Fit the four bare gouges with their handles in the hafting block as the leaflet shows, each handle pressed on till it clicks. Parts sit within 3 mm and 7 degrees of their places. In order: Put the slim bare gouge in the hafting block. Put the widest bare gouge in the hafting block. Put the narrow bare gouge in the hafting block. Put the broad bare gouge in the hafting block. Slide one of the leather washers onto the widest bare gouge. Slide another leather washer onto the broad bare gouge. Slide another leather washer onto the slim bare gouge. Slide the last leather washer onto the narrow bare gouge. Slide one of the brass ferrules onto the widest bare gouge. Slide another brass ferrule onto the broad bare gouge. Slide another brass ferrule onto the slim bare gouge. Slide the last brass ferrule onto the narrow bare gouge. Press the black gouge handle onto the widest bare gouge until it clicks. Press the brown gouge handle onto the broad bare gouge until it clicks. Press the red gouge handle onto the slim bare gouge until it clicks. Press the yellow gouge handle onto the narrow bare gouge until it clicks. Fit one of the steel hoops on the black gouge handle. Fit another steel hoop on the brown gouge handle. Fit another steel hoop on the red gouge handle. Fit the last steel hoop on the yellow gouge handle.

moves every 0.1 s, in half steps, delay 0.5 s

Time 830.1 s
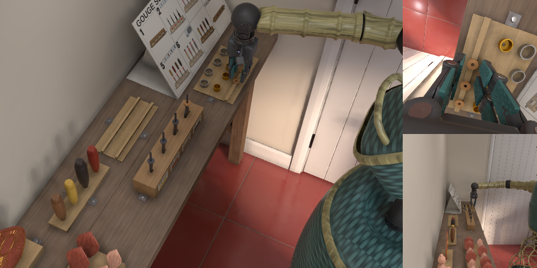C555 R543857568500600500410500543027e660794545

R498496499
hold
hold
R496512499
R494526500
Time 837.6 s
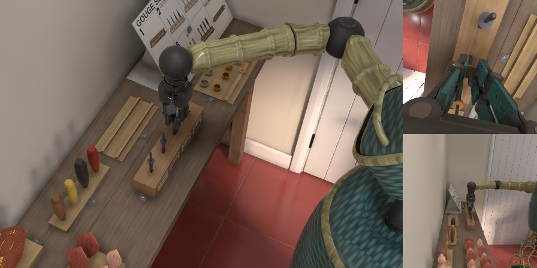C555 R493841509500600500410500543016e608793544

R500500500
hold
hold
R500486500
R500468500
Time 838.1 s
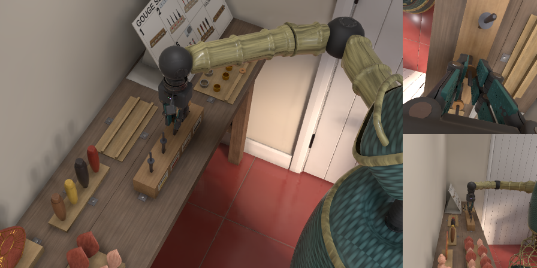C555 R493841509500600500410500543021e608793544

R503444505
R509426513
R524434535e527468509
R542458561e551480511
R554486578501502498500e567494512
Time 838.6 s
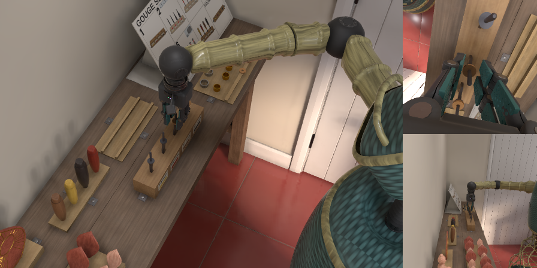C555 R493840509500600500410500543027e608793544

R557506581e570502510
R559526576e575510507
R557534575e571512504
R555538575e572512503
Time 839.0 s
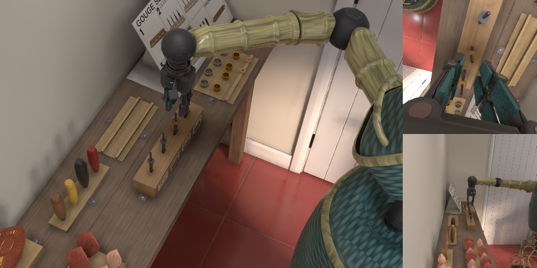C555 R496826513500600500410500543027e611786545

R556544571
R556542571
R554542570
R554542570e559514495
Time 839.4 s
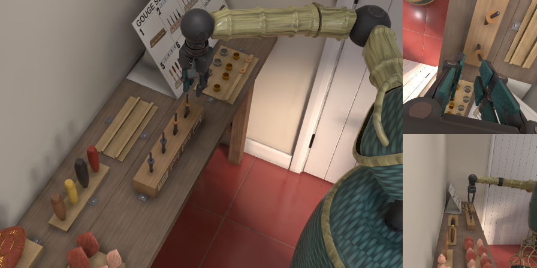C555 R508827530500600500410500544027e626786547

R556542571e553518494
R556544571
R555542573
R554542570
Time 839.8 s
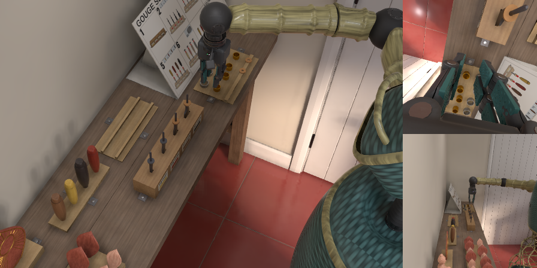C555 R521836546501600500410500544027e641788547

R552540568
R545534557e531508494
R534526542e524510494
R520516524e511508497
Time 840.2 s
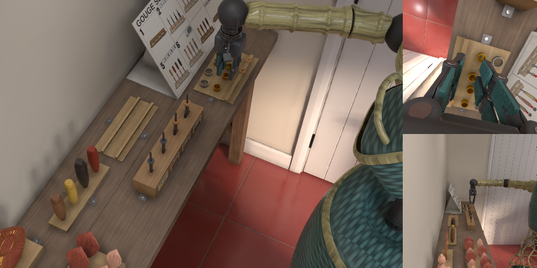C555 R534846562501600500410501544027e653791546

R506504508
hold
hold
R496512501
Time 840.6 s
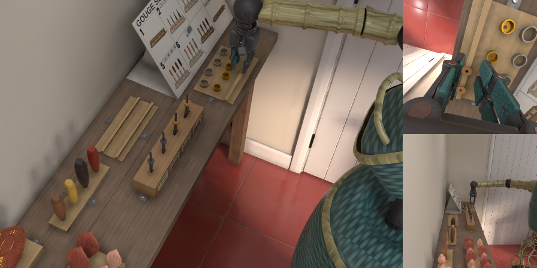C555 R545855577501600500410501544027e661792545

R491526502
R491530502502498501500
R496526499
R501522498
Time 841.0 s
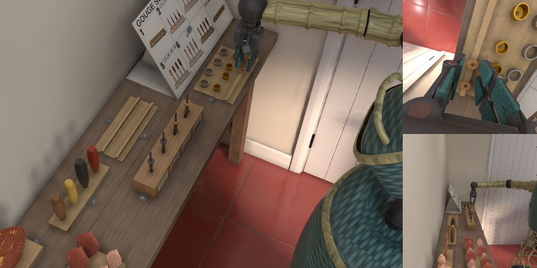C555 R548857580501600500410501544027e662793544

R501520498
R498512499
hold
hold
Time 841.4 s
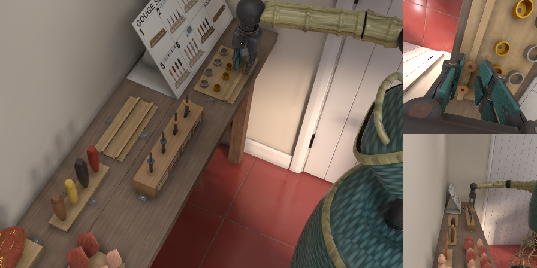C555 R547862581501600501410500543027e661794544

R501498498500500500489
hold
hold
hold
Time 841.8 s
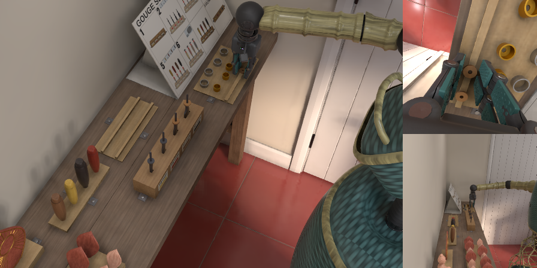C555 R547866580500600501410500543027e661795544

R499494498500500500491
R497478495500500500491
R493460488500500500491
R479448463e491490504
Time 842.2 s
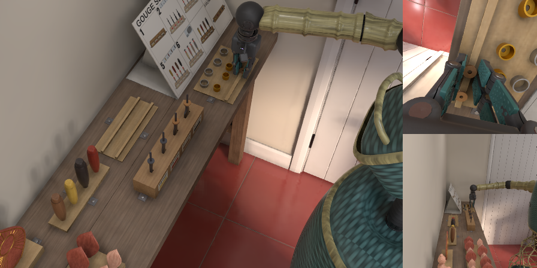C555 R547866580500600501410500543017e661795544

R463446438e480492505
R453452421e469492506
R450456416e461496506
R449460412
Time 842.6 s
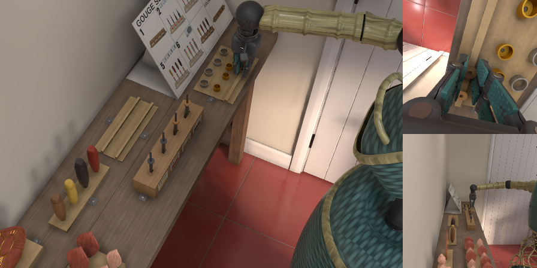C555 R547864580500600501410500543017e661794544

R449460412
R448462414
R448460414e447498505
R446460413e443500504
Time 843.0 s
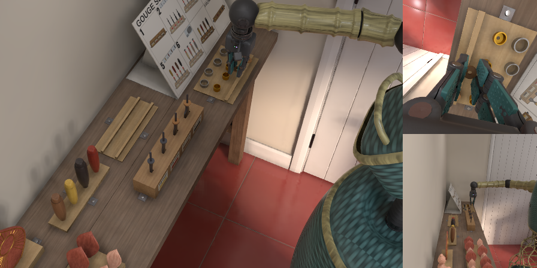C555 R539853568500600501410500543017e657792545

R448462414e439496502
R448460414e435490501
R449460412e430486500
R448462414e426488497
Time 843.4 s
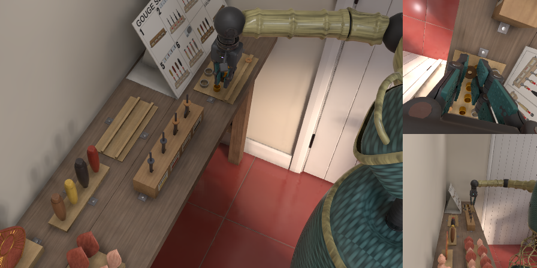C555 R528844550500600501410500543017e648790547

R446462413e423492494
R443468412e418492491
R438474415e414490488
R432482420e408496482
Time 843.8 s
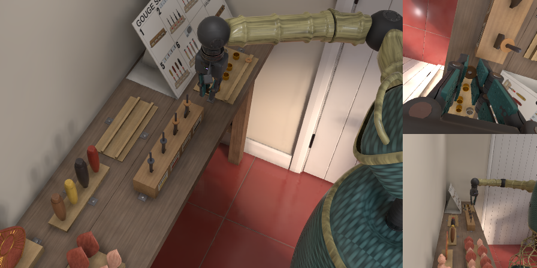C555 R516836530500600501410500543017e635789547

R431490424e409500478
R438500438e421504477
R452506454
R472518472
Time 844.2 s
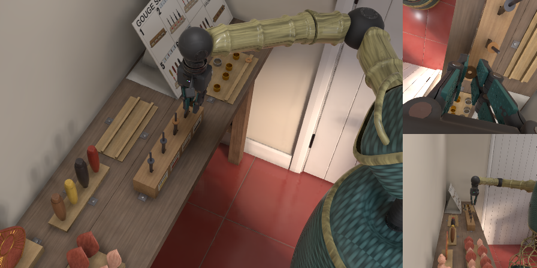C555 R504828511500600501410500543017e617787546

R487522486
R495514495
R499504498
R500500500
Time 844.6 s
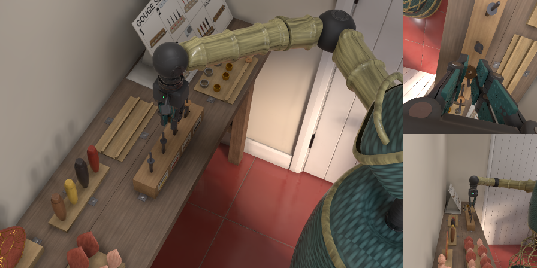C555 R491825497501600501410500543017e598786542

hold
hold
hold
hold
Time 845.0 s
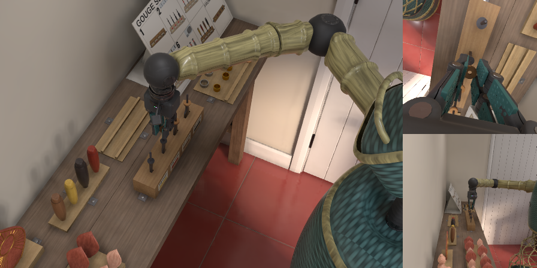C555 R485829492500600501410500543017e593788540

R501502498
R500506500
R500510500
R500510500
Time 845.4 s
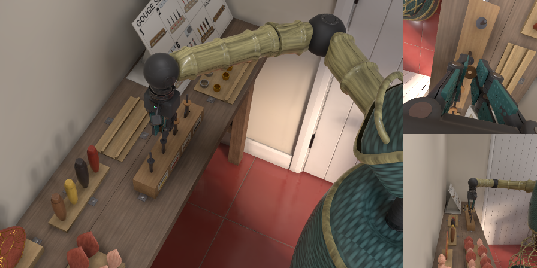C555 R485829492500600501410500543017e594788540

R501510498
R501510498
R500510500
R500510500
R500510500
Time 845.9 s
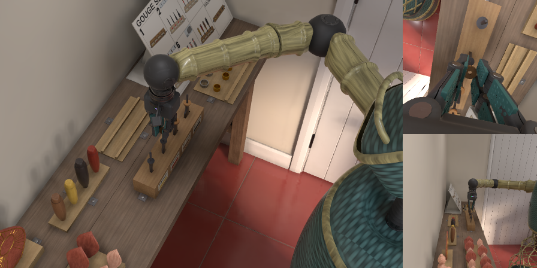C555 R485831492500600501410500543017e594788540

R500510500
R500512500
R500512500
R500510500
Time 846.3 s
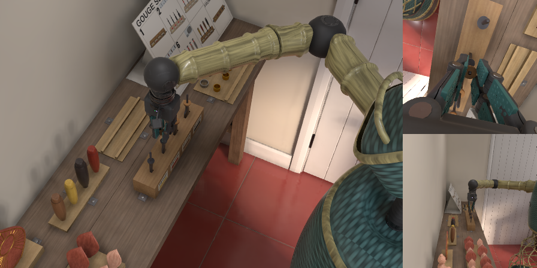C555 R485833492500600501410500543017e594789540

R501510498
R501512498e497514497
R500512500
R500510500
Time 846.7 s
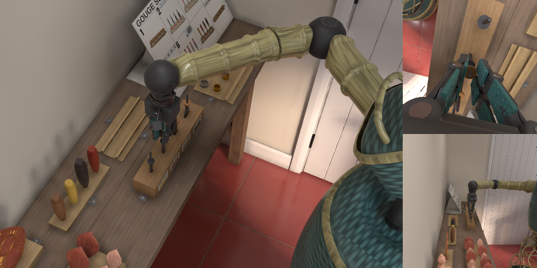C555 R485836492500600501410500543017e594790540

R498508499
R499510498
R501512498
R500512500
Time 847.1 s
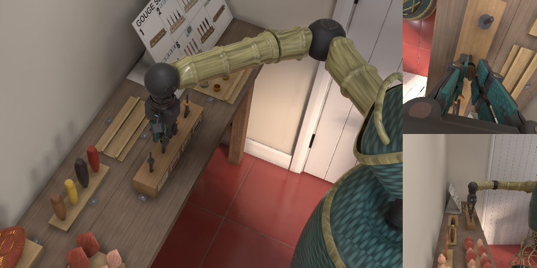C555 R485838492500600501410500543017e594792540

R500510500
R501500498
hold
R500500500
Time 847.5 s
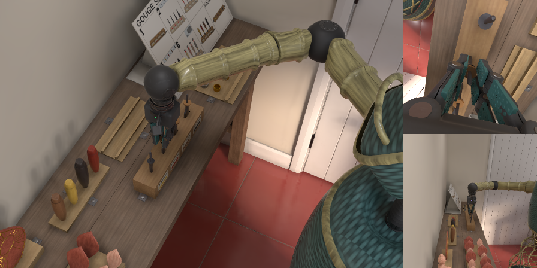C555 R485840492500600501410500543017e594793540

hold
hold
hold
R500500500500500500510
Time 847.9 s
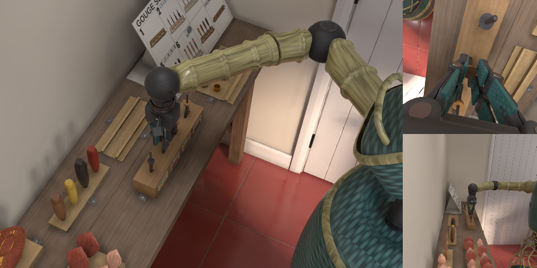C555 R485841491500600501410500543017e595794540

R500500500500500500509
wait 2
R500496500
R500480500
R500458500
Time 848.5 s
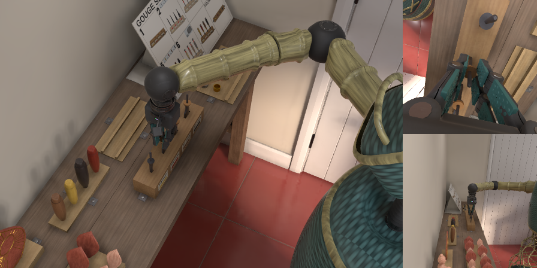C555 R485841492500600501410500543023e595794540

R508434508
R519424522e520462511
R542442546e545478516
R559468567e571490521
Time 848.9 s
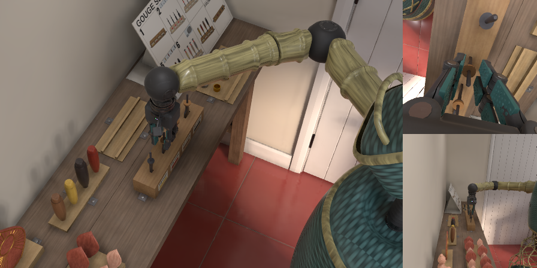C555 R485841492500600501410500543026e595794540

R567490582e589492524
R567502584e590496520
R560512584e583504514
R556520583e576504510
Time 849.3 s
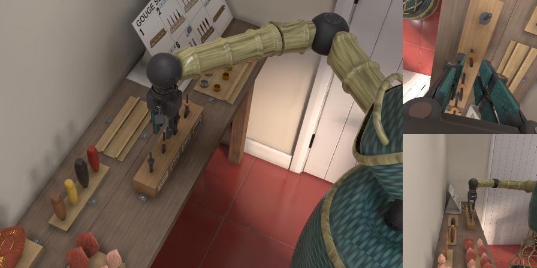C555 R487830493500600501410499543026e597787542

R556530583e573508507
R554534585e574512503
R552534586e566508501
R550536584e562506500
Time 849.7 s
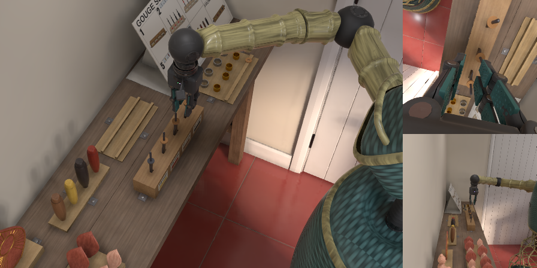C555 R501824511500600501410499543026e615785546

R552536584e563510498
R552532586e557508496
R552534584e553506495
R551536582e551504495
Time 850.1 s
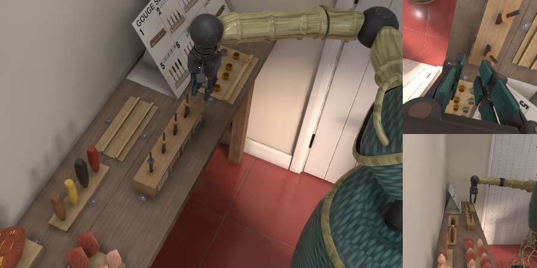C555 R514830529500600500410500543026e632787548

R552534584e547506494
R552534584e539510494
R552536584500502500500
R552536584
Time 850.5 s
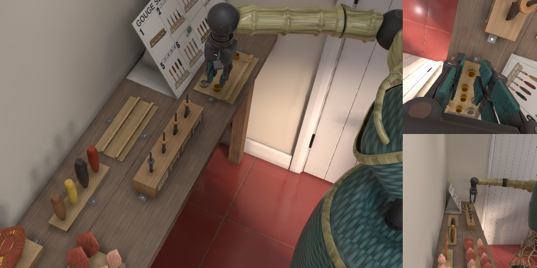C555 R526838548500600500410500543026e646789547

R551534582
R548532577
R539526564e516508496
R529518547e511508497
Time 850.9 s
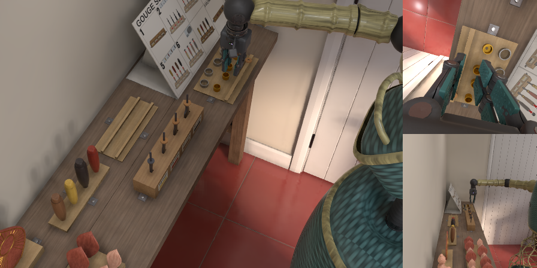C555 R538846567500600500410500543026e656790546

R514510524e504502499
Re500502500
R499498498
hold
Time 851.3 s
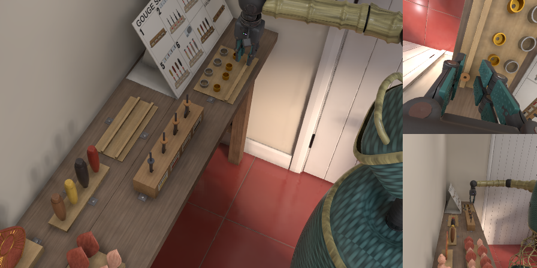C555 R549854585500600500410501544026e662791545

hold
hold
R496512499
R494524500
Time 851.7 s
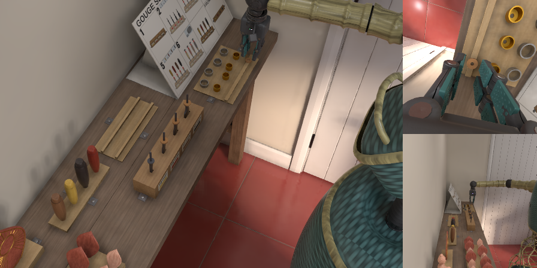C555 R554857592500600500410500544026e663792544

R494530500501498498500
R496528501
R498524499
R499518498
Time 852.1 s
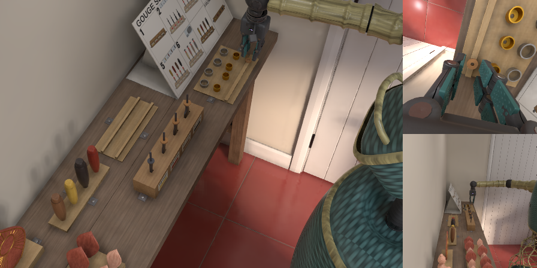C555 R553857592500600500410500544026e664792544

R499512498
R501504498
hold
R501498498500500500490
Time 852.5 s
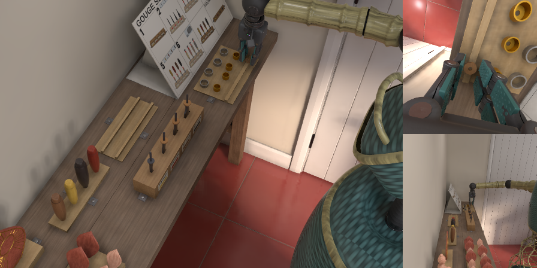C555 R553864592501600500410501543026e662794544

hold
hold
hold
R498494499500500500491
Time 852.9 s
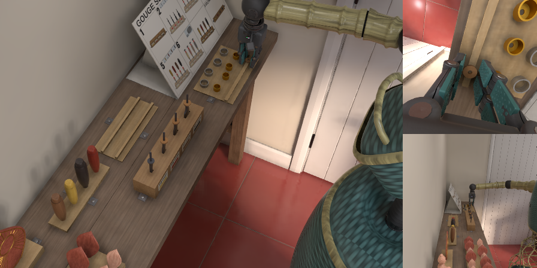C555 R553866592501600500410501543026e661795544

R497478497500500500491
R493462488500500500491
R479452463e498492501
R465450439e491496502
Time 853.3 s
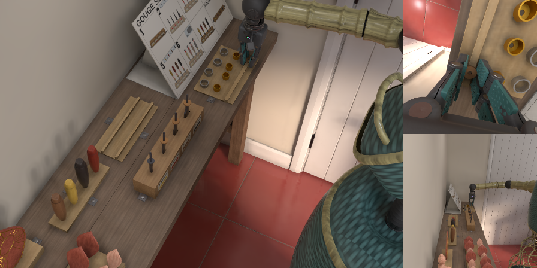C555 R553866592501600500410501543018e662795544

R454456424
R450462416
R448464414
R448466414e465500505
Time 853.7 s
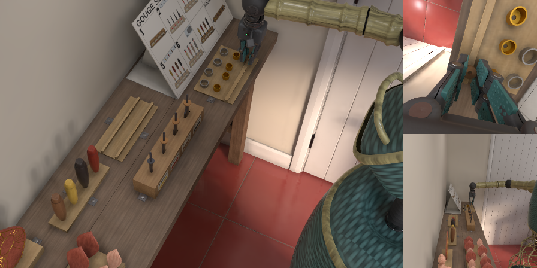C555 R551860590501600500410501543016e662793544

R449466412
R450468414
R448464414
R449466412e451500504
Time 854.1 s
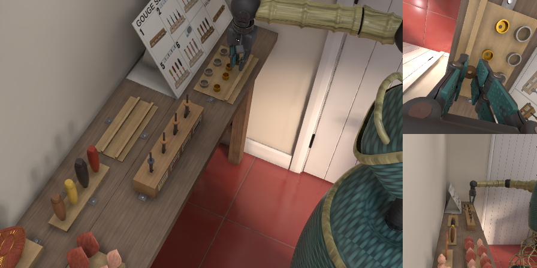C555 R541851573501600501410501543016e658791545

R449466412e448504503
R448468414500500500500
R448466416
R448466414e436492500
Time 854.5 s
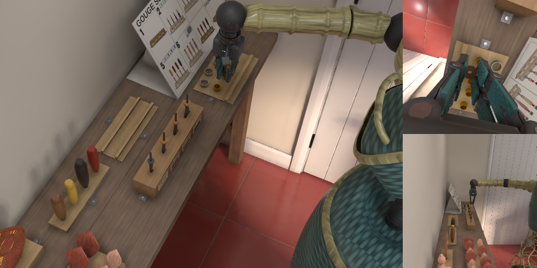C555 R530844555501600501410501543016e650790546

R448466414e435498497
R448466414e427492495
R448466414e427492493
R448468414
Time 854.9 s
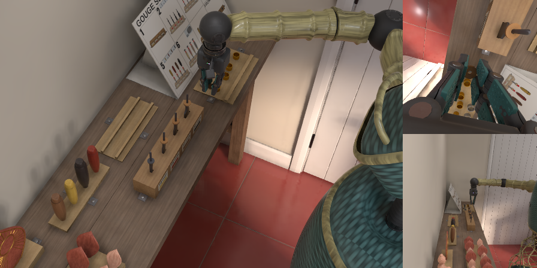C555 R518836536501600501410500543016e638789547

R448472414
R447478411e424456488
R443484412
R440490414
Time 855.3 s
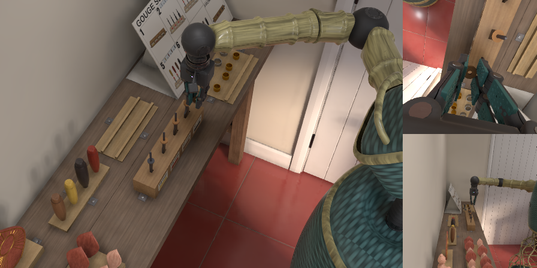C555 R506829517501600501410500543016e623787547

R440502416
R442510421e418510468
R451514435
R463518453
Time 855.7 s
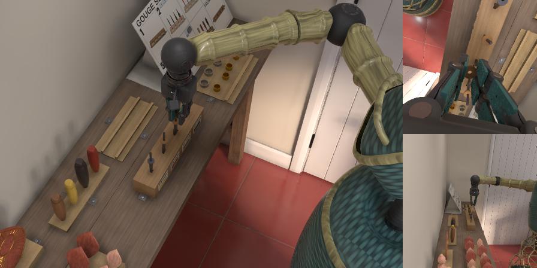C555 R494823498501600501410500543016e606782544

R481522472
R491524487
R497514495
R499504498
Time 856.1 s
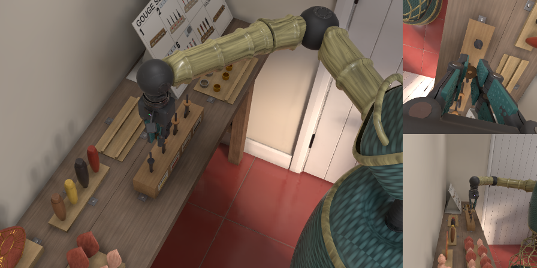C555 R481824480501600501410501543016e587780538

hold
hold
hold
R500500500
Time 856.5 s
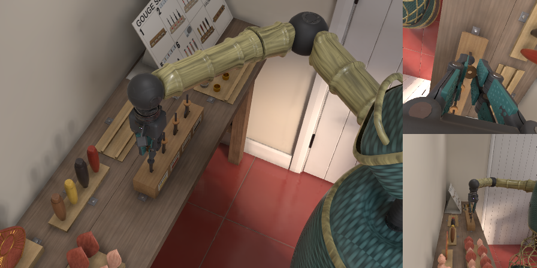C555 R477829475501600501410501543016e580782535

R500504500
R500508500
R500510500
R500510500
R500510500
R500510500
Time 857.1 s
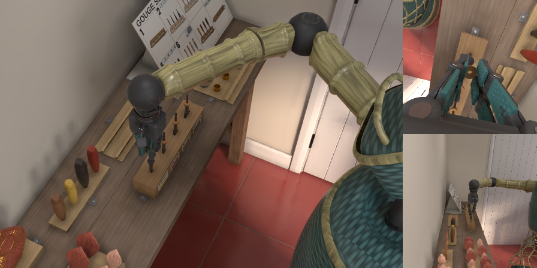C555 R477829474501600501410500543016e580782535

R500510500
R501510498
R501512498
R500512500
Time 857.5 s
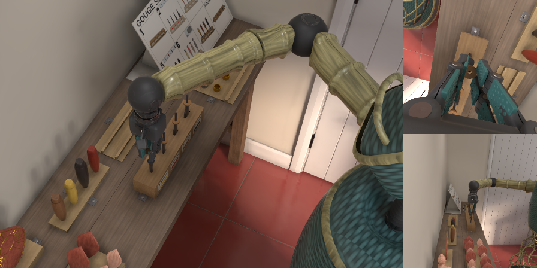C555 R477831475501600501410500543016e580783535

R500510500
R500510500e504512501
R501510498e504512501
R500510500e504510501
